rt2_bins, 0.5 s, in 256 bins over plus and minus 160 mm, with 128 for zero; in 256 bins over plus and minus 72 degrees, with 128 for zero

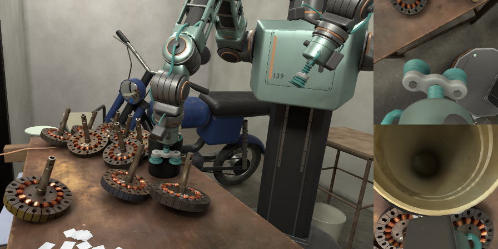R 540 -225 735, -17 -12 -98, -56 83 -1, 40. L 432 36 944, 19 -39 -90, -96 -25 -9, 40. Camera 1103 121 995, -86 -45 -24, -48 88 6

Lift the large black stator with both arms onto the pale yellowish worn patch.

0 119 124 128 128 128 128 0 128 128 128 128 128 128 0
